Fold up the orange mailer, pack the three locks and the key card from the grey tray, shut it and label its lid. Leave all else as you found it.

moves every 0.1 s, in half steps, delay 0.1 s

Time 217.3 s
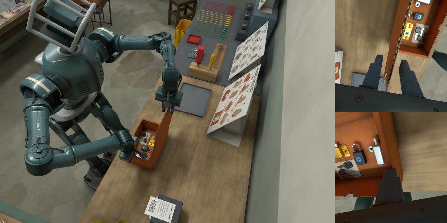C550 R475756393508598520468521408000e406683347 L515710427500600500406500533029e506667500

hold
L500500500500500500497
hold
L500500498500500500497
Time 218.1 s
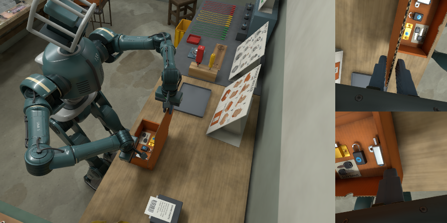C550 R475756393508598520468522408000e406683347 L515710427500600500406500533017e506667500

hold
L500502498500500500497
hold
L500500500500500500497
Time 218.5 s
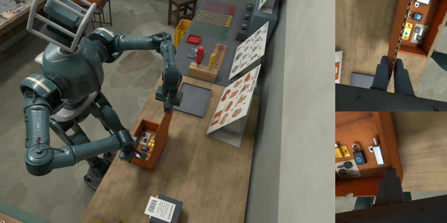C550 R475756393508598520468522408000e406683347 L515710427499600500406499533011e506667500

hold
L502500500500500500497
hold
hold
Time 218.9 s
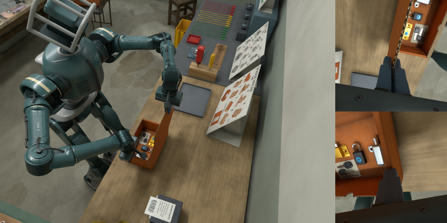C550 R475756393508598520468522408000e406683347 L515710427499600500406499533003e506667500

L500500500500500498500
L498502500497500492500
L498502500495500484506
L496504500492500475500
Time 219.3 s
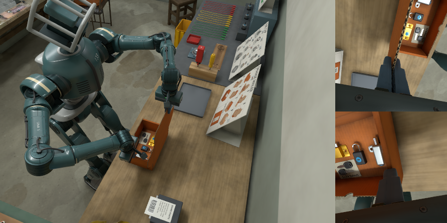C550 R475756393508598520468522408000e406683347 L515710427500600500406500533003e507667501

L496504500488500467500
L494506502485502459500
L494510502485502455500
L496512502482500451500e497482518
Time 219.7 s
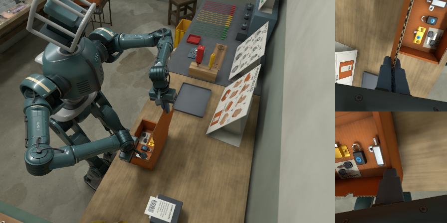C550 R475756393508598520468521408000e406683347 L514710428520598493408521532003e507665506

L496514500482500449500e497482510
L496516500482500447500
L498518500482500449500
L498518500484500449500
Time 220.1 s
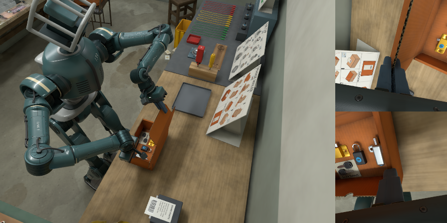C550 R475756393508598520468521408000e406682347 L512712428557580480425560526003e507662509

L498518500484500449500
L500520500482500449500
L502520498482500451500
L502520498484500451500e488520441
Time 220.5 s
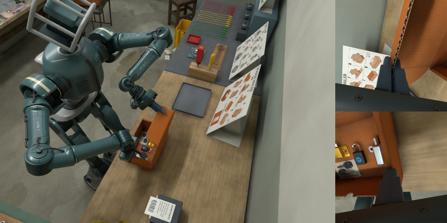C550 R475756393508598520468522408000e406682347 L511715429582550471453587516003e506663503

L504520498484500451500e483524435
L506520498483500453500
L506518498485498455500
L504520498487498459500e462510423
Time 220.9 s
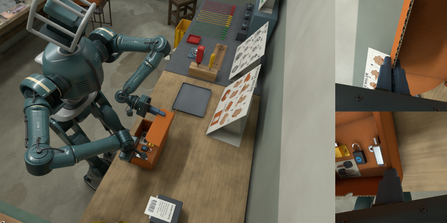C550 R475756393508598520468522408000e406682347 L511718429593518467483598506003e503668491

L506520498487500465500e420464390
L508514497490498473500e404454391
L508508497495498484500e437478434
R498506498498500502500
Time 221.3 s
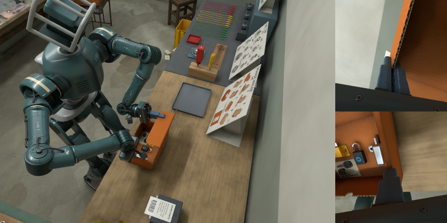C550 R475756393508598520468522408000e406682347 L512721428593486467513599495003e490665471

L504502498
hold
hold
L502500498500498500538
hold
